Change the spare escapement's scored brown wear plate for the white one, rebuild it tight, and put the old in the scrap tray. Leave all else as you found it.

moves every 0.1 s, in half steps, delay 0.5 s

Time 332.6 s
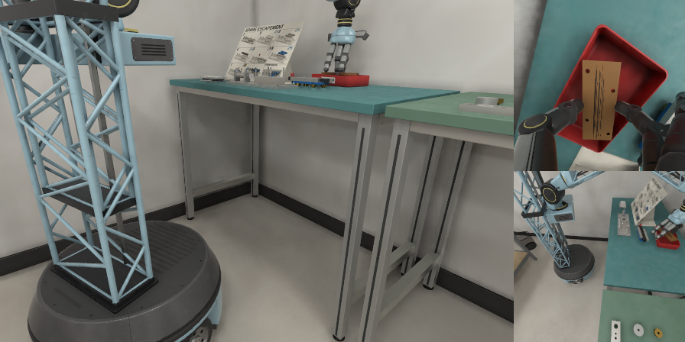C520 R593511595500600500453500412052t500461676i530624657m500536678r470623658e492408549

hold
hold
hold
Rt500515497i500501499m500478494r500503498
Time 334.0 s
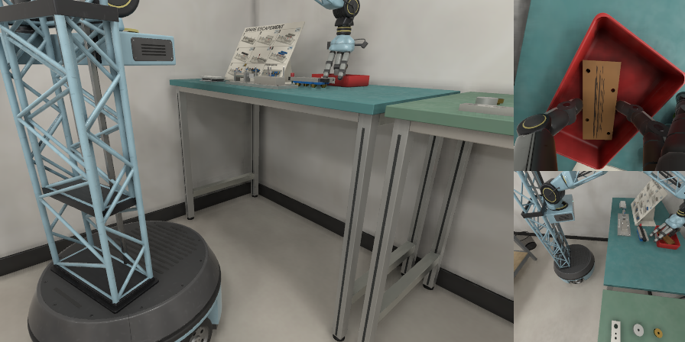C520 R593518595500600500453500411056t500459676i530624657m500538678r470623658e493412550

R500498500m500501500r500501499
R500494500
R500484500
R500470500
R500452500
R500436498
R498428498
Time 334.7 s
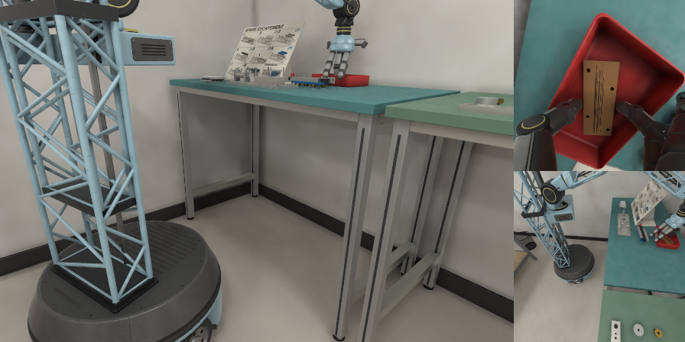C520 R593518595500600500453500411059t500458676i530625657m500540678r470624657e493412550

R490428494
R471432477
R448440458500502500500e453404474
R428460443500504500500
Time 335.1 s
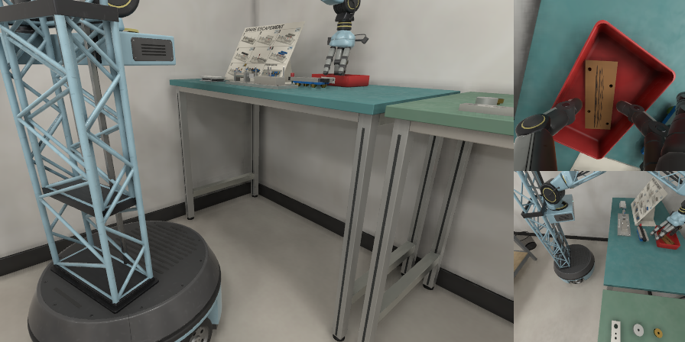C520 R593511595500600500453500412060t500458676i530625657m500540678r470624657e492408549

R418484437500506500500
R411500431498506502500
R403498422498506502500
R395496416498508502500
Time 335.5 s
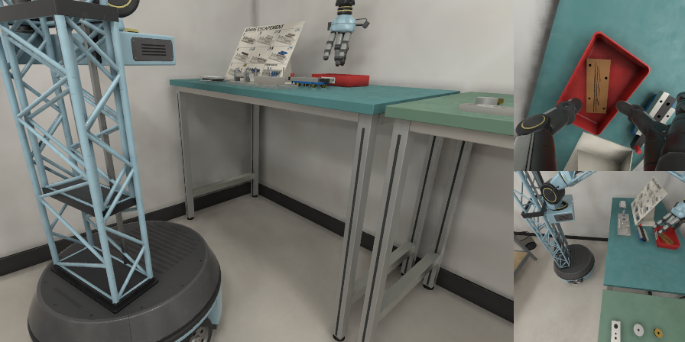C520 R591498593500600500453500412060t500458676i530625657m500540678r470624657e488399547

R393498414498508502500
R393500416498508502500
R391500422498508502500
R384498435498508502500e428438453
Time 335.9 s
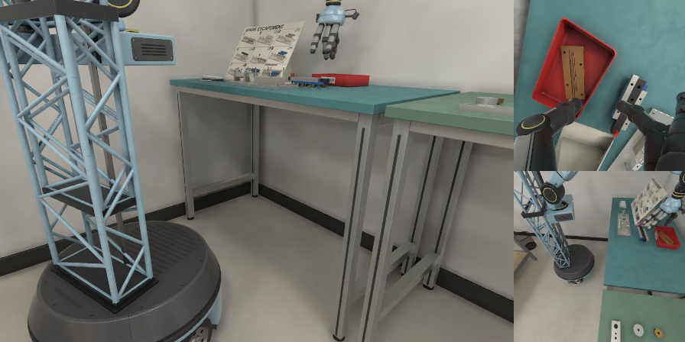C520 R574493580501600501450501413060t500458676i530625656m500540678r470624657e475378541

R376498453498508502500
R371498483498508502500
R371498517498508502500
R378500549498508502500
